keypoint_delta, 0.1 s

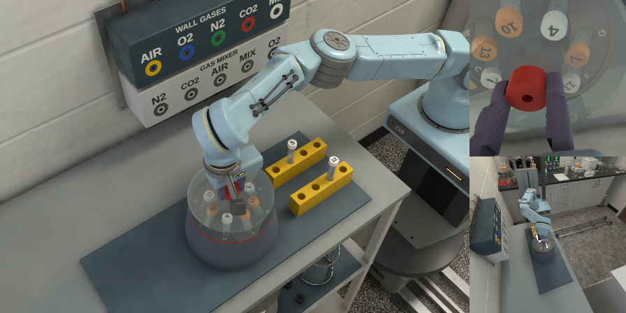R -27 805 534, 0 100 -1, -86 0 -51, 32. Base. Camera 966, -1 79 61, 100 1 0

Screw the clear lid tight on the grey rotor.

R496500509477500475527500526 B500500500
